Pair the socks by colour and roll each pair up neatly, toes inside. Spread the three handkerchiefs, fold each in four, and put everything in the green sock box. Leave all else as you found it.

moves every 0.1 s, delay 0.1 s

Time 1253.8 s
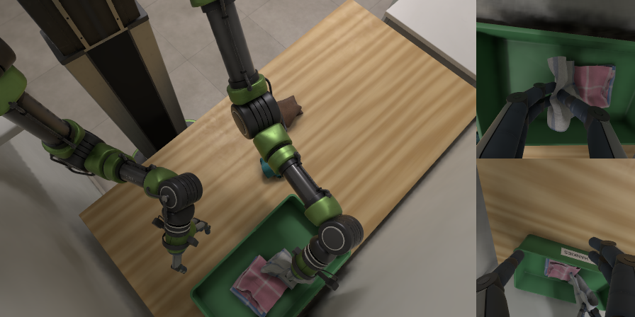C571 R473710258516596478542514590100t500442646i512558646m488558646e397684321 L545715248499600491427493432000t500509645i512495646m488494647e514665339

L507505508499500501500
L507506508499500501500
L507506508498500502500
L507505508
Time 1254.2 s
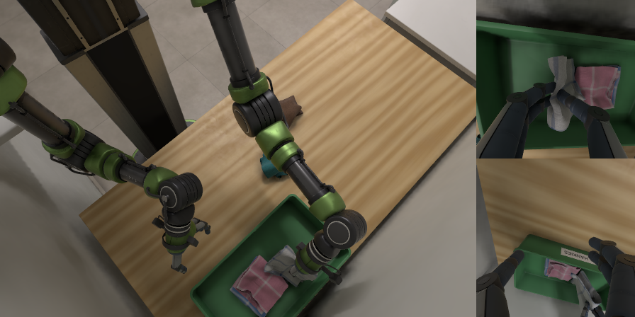C571 R473710258516596478542514590100t500442646i512558646m488558646e397684321 L548717250497599490427491432000t500509645i512495646m488494647e515665341

L507505508
L506506508499500501500
L506506507
L506506507
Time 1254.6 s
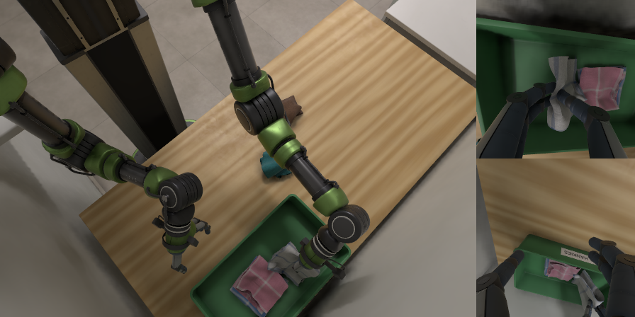C571 R473710258516596478542514590100t500442646i512558646m488558646e397684321 L550719253496599488428489432000t500509645i512495646m488494647e516666343

L506506507
L506506507
L504505506
L503503504499500500500
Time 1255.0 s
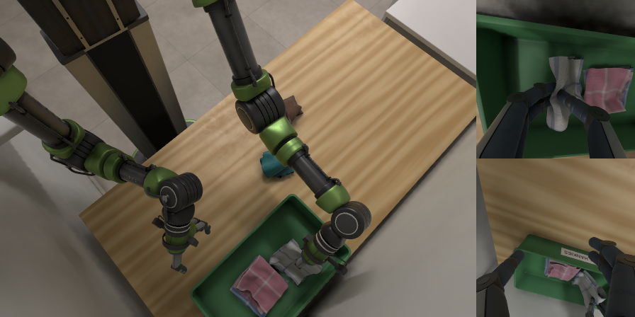C571 R473710258516596478542514590100t500442646i512558646m488558646e397684321 L553721255495599488428488432000t500509645i512495646m488494647e517666343

hold
L501500502
hold
hold
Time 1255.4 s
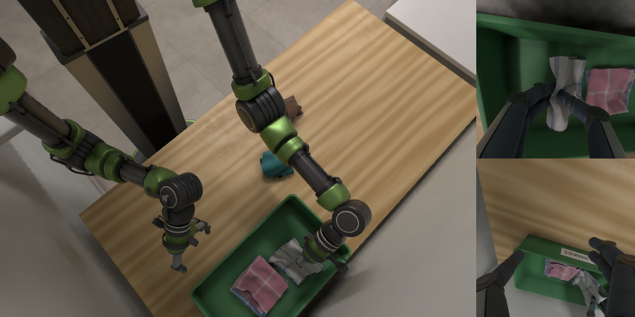C571 R473710258516596478542514590100t500442646i512558646m488558646e397684321 L553722255495599487428488432000t500509645i512495646m488494647e517666344

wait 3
L500500501
L501501502501500501500
L503503504
L505504505
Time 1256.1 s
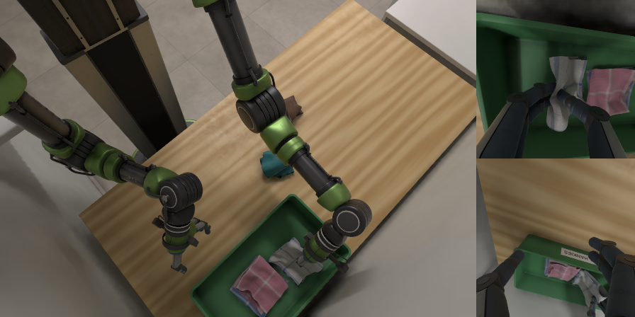C571 R473710258516596478542514590100t500442646i512558646m488558646e397684321 L554722256495599488428488432000t500509645i512495646m488494647e517666344

L506506506501500501500
L506507506
L505507506
L505508507501500500500
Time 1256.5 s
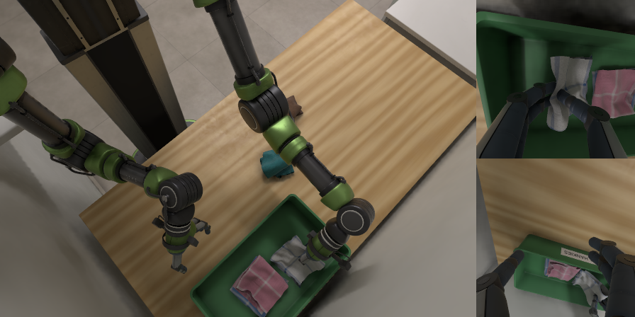C571 R473710258516596478542514590100t500442646i512558646m488558646e397684321 L556724257494599489428488432000t500509645i512495646m488494647e519666344

L505507507
L505508507
L505508506501500499500
L505509506
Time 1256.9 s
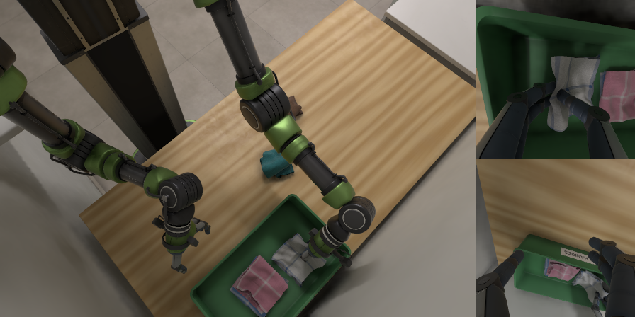C571 R473710258516596478542514590100t500442646i512558646m488558646e397684321 L558727259494599490428488432000t500509645i512495646m488494647e520665344

L505508505502501498500
L504509506
L504508505502500498500
L503509505
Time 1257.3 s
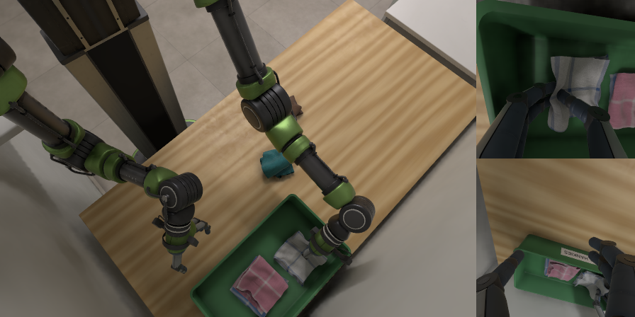C571 R473710258516596478542514590100t500442646i512558646m488558646e397684321 L560731261495600492427491432000t500509645i512495646m488494647e520665344

L503508504502500498500
L503508504
L502506503501500498500
L501506503
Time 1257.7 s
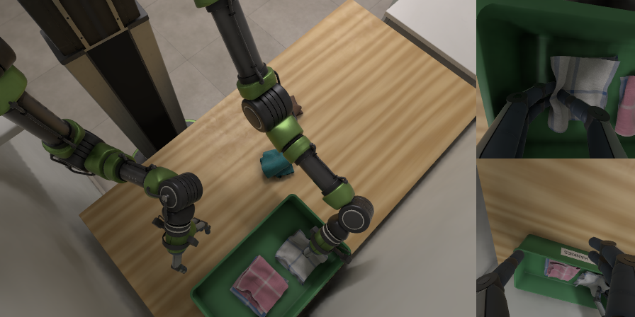C571 R473710258516596478542514590100t500442646i512558646m488558646e397684321 L561734262497600494427494432000t500509645i512495646m488494647e521665344

hold
hold
hold
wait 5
L498499500503500497500t500478487i500517491m500518490
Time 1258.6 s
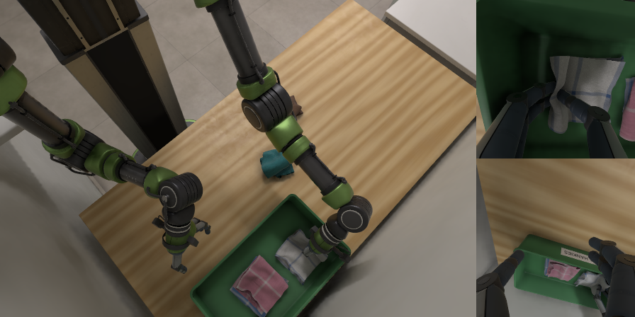C571 R473710258516596478542514590100t500442646i512558646m488558646e397684321 L561735263498600494427494432000t500509645i512495646m488494647e521665344

L498499500505500495500t500490494i500506496m500507495
L498500500507500493500t500504499i500493499m500494499
L499500501507500492500t500509500i500489500m500489500
L500500502507500492500t500511502i500488501m500488501
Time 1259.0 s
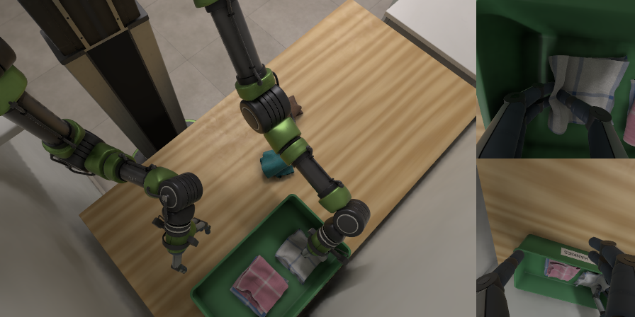C571 R473710258516596478542514590100t500442646i512558646m488558646e397684321 L561735263505600500427504432005t500512644i512490645m488490646e519665343

L501499502506500493500t500507501i500492501m500493501
L502499503506500493500t500502501i500497501
L502499503506500494500
L500499502505500495500
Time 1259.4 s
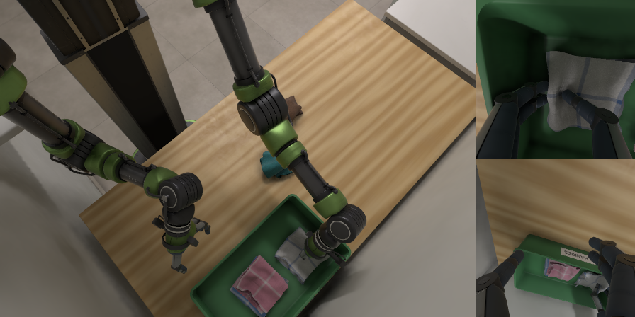C571 R473710258516596478542514590100t500442646i512558646m488558646e397684321 L562735264512599507428514432019t500519646i512482647m488483647e518664342

L500499501503500496500i500501500
L499498501502500498500
L499496501
L499492501
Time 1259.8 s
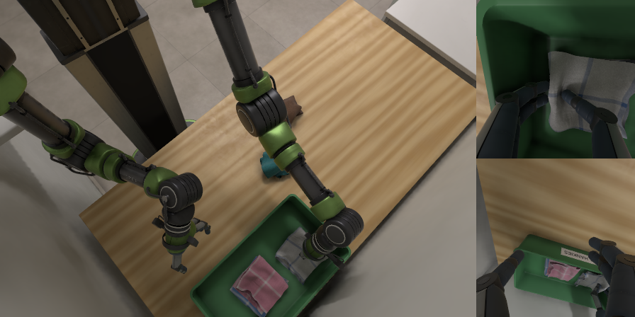C571 R473710258516596478542514590100t500442646i512558646m488558646e397684321 L562735264516598511428519433018t500518646i512483647m488483647e517664340

L499488500
L498483499499500500500
L497479499498500501500
L496476498497500503500
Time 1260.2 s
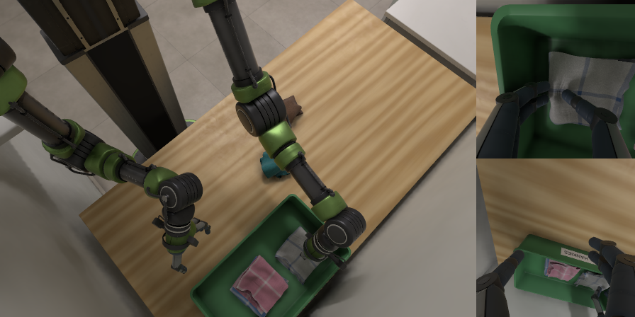C571 R473710258516596478542514590100t500442646i512558646m488558646e397684321 L562731264516598511428519433018t500518646i512483647m488483647e517664341

L496475498497500504500
L497478498497500503500
L497483499498500502500
hold
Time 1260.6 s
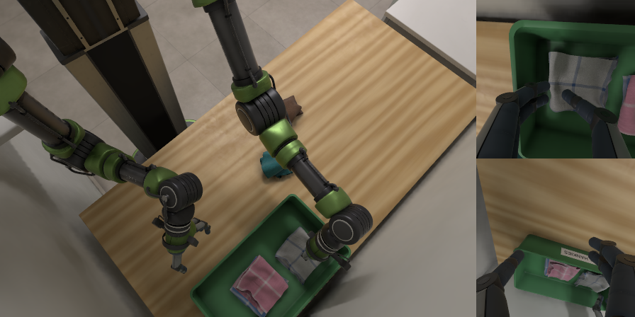C571 R473710258516596478542514590100t500442646i512558646m488558646e397684321 L561723263513599507428514432018t500518646i512483647m488483647e517665342

L499495500499500501500
hold
hold
hold
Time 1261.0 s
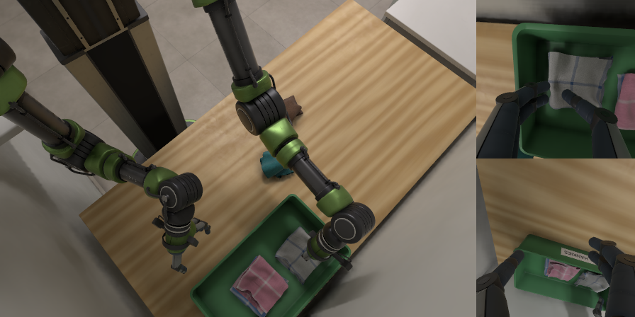C571 R473710258516596478542514590100t500442646i512558646m488558646e397684321 L561722262512599506428513432018t500518646i512483647m488483647e517665342

L499491503499499501500t500504500i500496500m500496500
L500483506498497502500t500512500i500488500m500488500
L501474512497495503500t500520500i500480500m500480500
L501470518497493504500t500524500i500475500m500475500
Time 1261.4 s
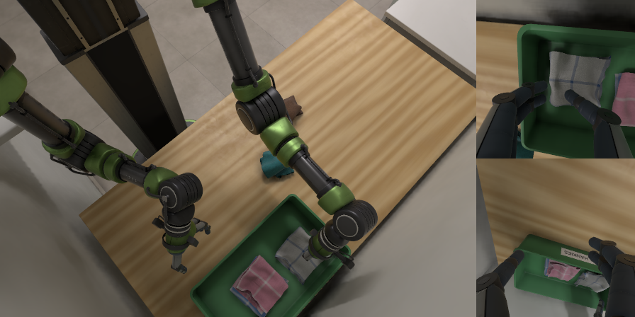C571 R473710258516596478542514590100t500442646i512558646m488558646e397684321 L561717264510599504429510430040t500529646i512473647m488472647e517666344

L500471527496490504500t500526500i500473500m500473500
L500473534496487505500t500527499i500472499m500473499
L498478543496485505500t500525499i500473499m500475499
L497480548496484505500t500518500i500480499m500480499
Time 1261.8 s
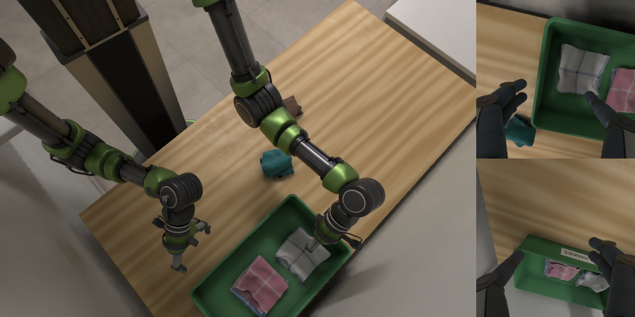C571 R473710258516596478542514590100t500442646i512558646m488558646e397684321 L561709272505600501437504422097t500558646i512443647m488443647e516670349

L496484553496483505500t500510500
L496486555496483504500t500506500i500495500m500494500
L496490555497483504500
L495494554497484504500
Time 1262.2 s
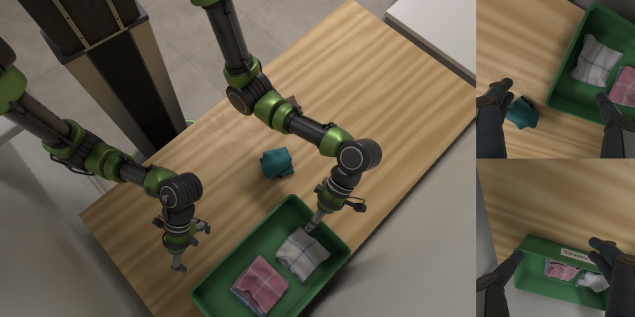C571 R473710258516596478542514590100t500442646i512558646m488558646e397684321 L560704290500600496454496411126t500573646i512427647m488427646e511677362

L496497553498484503500
L496499552499483501500
L496500551500483500500
L496500551501482500500
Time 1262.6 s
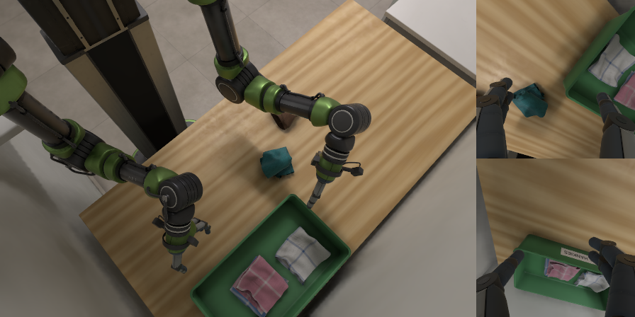C571 R473710258516596478542514590100t500442646i512558646m488558646e397684321 L559703310498600493475492403126t500574646i512427647m488427647e500682377

L497500552501483500500
L497500552501482500500
L497500552501483500500
L497500552501483500500
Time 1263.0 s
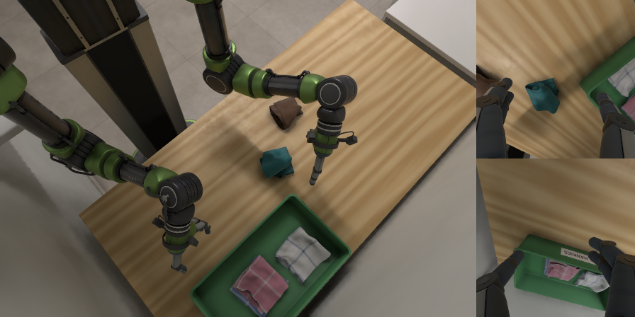C571 R473710258516596478542514590100t500442646i512558646m488558646e397684321 L559703325499600493493493400126t500574646i512427647m488427647e492684384

L496501552501483500500
L495501552500482500500
L494501551500482500500
L493501550501483500500
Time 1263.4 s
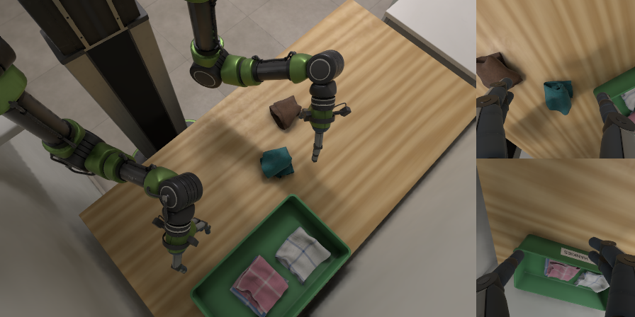C571 R473710258516596478542514590100t500442646i512558646m488558646e397684321 L558703345501600492517492402126t500574646i512427647m488427647e479684390

L493502549502483500500
L492504548503484500500
L490508548503484500500
L489512546504485501500
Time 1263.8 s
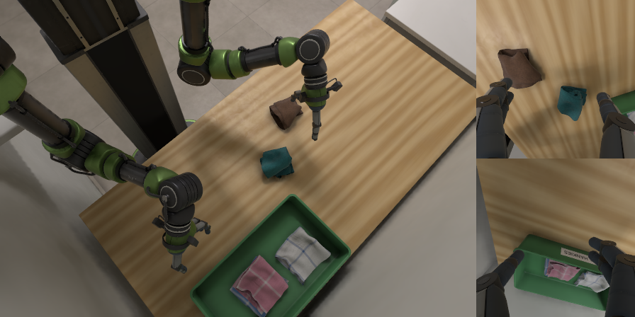C571 R473710258516596478542514590100t500442646i512558646m488558646e397684321 L555705362502600495535494407126t500574646i512427647m488427647e469683390

L488516544504486502500
R499499501 L488518540504487502500
L489517534503490501500
L492513526503492501500
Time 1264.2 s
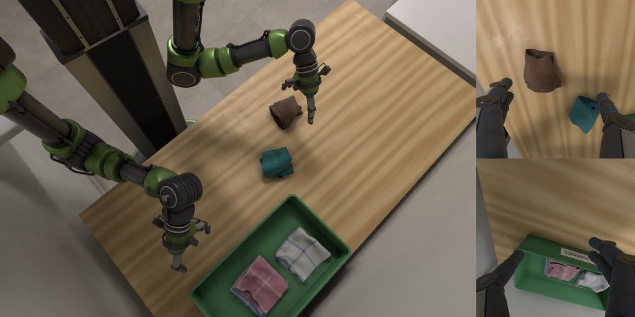C571 R473710258516596478542514590100t500442646i512558646m488558646e397684321 L552710374500600498548498413126t500574646i512427647m488427647e463682388

L494507516
hold
hold
hold
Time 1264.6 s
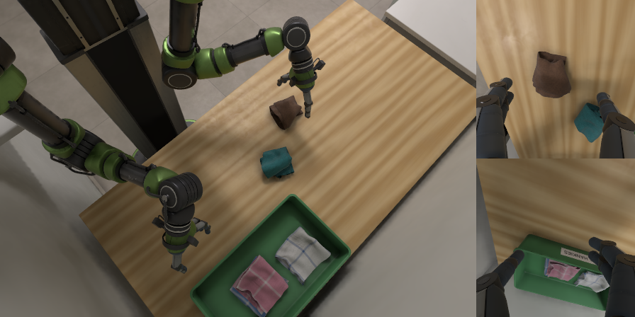C571 R473710258516596478542514590100t500442646i512558646m488558646e397684321 L551712380499600500553500415126t500574646i512427647m488427647e459681385

hold
L498505501500500499500
L497510502499500499500
L495517502498500498500
L495522503497500498500
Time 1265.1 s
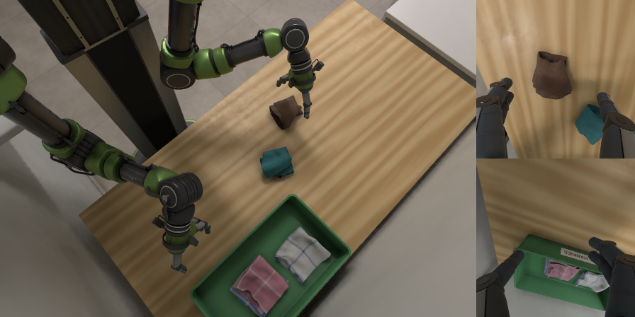C571 R473710258516596478542514590100t500442646i512558646m488558646e397684321 L550715380500600499553499415126t500574646i512427647m488427647e457680385

L494527502497501498500
L494530503497501498500
L495531502
L496531502498500498500
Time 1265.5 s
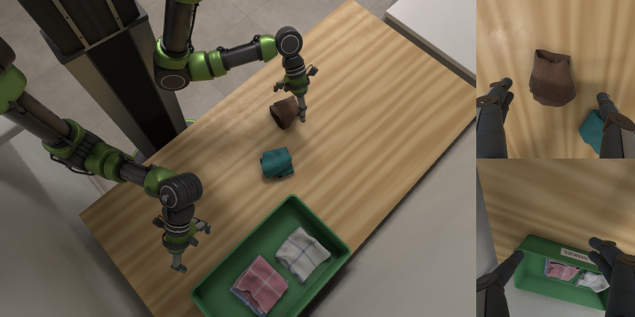C571 R473710258516596478542514590100t500442646i512558646m488558646e397684321 L548725381502600496552495415126t500574646i512427647m488427647e453679382

L496530501
L497528501
L498523501499500499500
L499517500
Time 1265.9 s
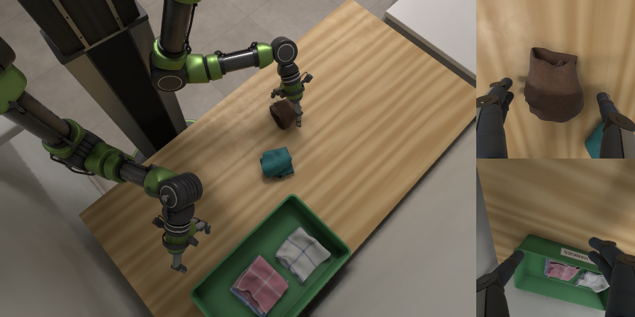C571 R473710258516596478542514590100t500442646i512558646m488558646e397684321 L547735381504600495552494415126t500574646i512427647m488427647e452678381

L499510500
hold
hold
hold
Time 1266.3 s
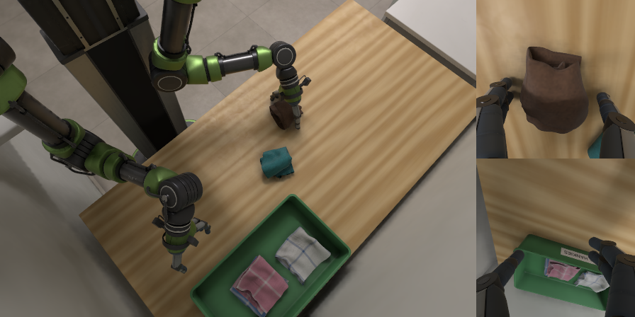C571 R473710258516596478542514590100t500442646i512558646m488558646e397684321 L547738381504600494552493415126t500574646i512427647m488427647e452678381

L499500500t500496500i500504500m500504500
Lt500489500i500512500m500512500
L498500499t500489500m500512500
L498499499499500500500t500490499i500510499m500511499
Lt500490499i500510499m500511499
L498499500t500489500i500511500m500511500
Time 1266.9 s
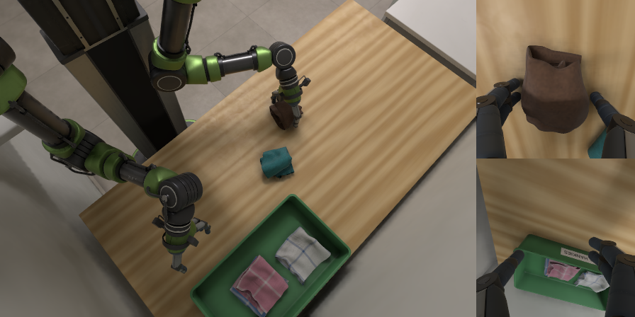C571 R473710258516596478542514590100t500442646i512558646m488558646e397684321 L547738380504600494552493415105t500562646i512439647m488440647e451678381

L498500500499501499500t500488500i500512500m500513500
Lt500488500i500512500m500513500
Lt500489500i500512500m500512500
Lt500488500i500512500m500512500
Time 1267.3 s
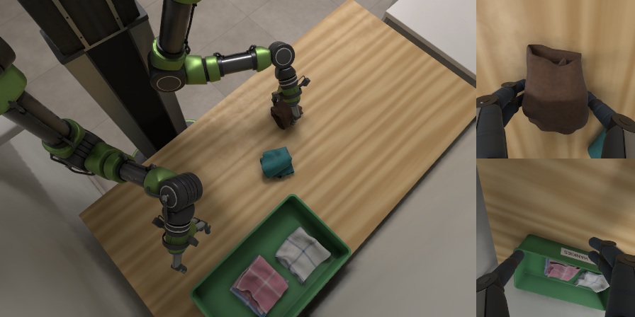C571 R473710258516596478542514590100t500442646i512558646m488558646e397684321 L547738380505600493551491415073t500546646i512455647m488456646e451678381

L499500500499500500500t500488500i500512500m500512500
Lt500488500i500512500m500512500
Lt500488500i500512500m500512500
L500499501499500499500t500488500i500512500m500512500
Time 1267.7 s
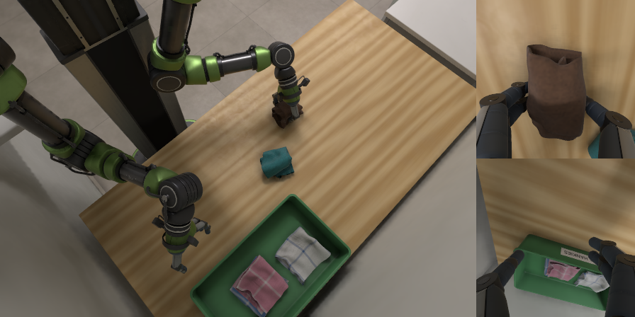C571 R473710258516596478542514590100t500442646i512558646m488558646e397684321 L547738380505600492551491415046t500533646i512469647m488470647e451678381

Lt500496499i500503500m500502500
Lt500490497i500507498m500507498
L499500501t500485495i500512497m500511497
Lt500484495i500513497m500512497
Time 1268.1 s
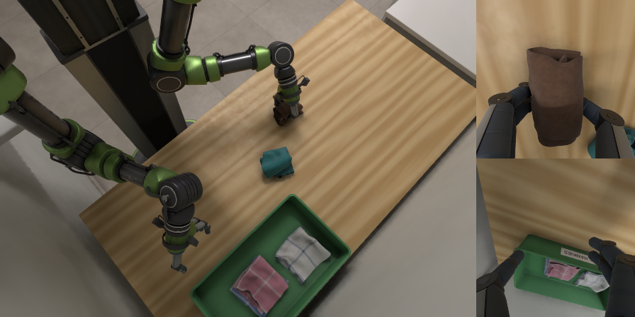C571 R473710258516596478542514590100t500442646i512558646m488558646e397684321 L547738380505599491551490415031t500525645i512476646m488477646e451678380

L499500501499500500500m500509498
Lt500492498i500507498m500508498
L500500500499500499500t500495499i500505499m500505499
Lt500497500i500503500m500503500
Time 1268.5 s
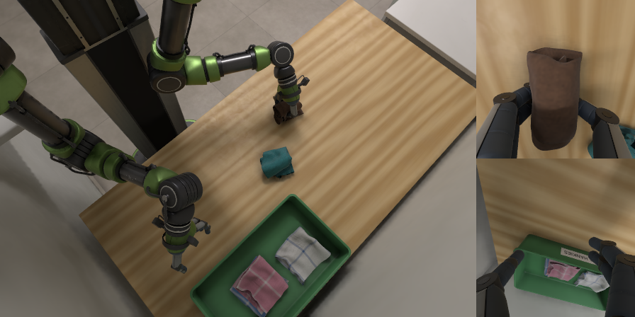C571 R473710258516596478542514590100t500442646i512558646m488558646e397684321 L547738380505599491551489415014t500515642i512483645m488484645e451678380

L499500500t500499500i500502500m500502500
Lt500500501i500501500m500501500
L499500501499500500500t500500501i500501500m500501500
Lt500500501m500500501
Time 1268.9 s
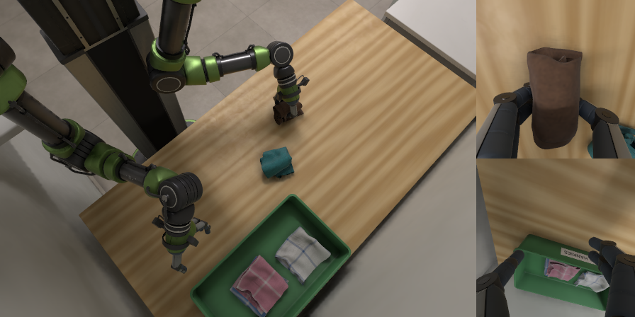C571 R473710258516596478542514590100t500442646i512558646m488558646e397684321 L547738380506599490551488415018t500518644i512482646m488483646e451678380

L500500501499500499500i500501500
Lt500499500
Lt500499500
L499500500499500500500
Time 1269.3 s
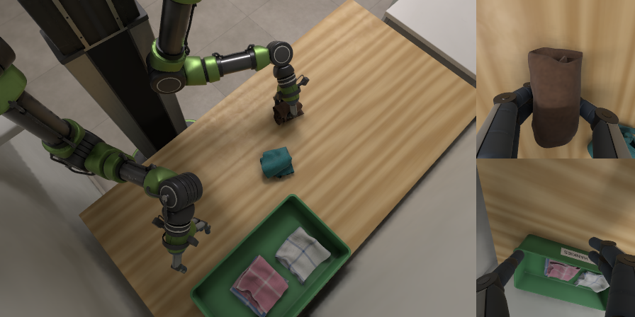C571 R473710258516596478542514590100t500442646i512558646m488558646e397684321 L547738380507599489551487415020t500519645i512482646m488482647e451677379

hold
L500500501499500500500
L500500501t500499500
L500500501499500499500i500501501
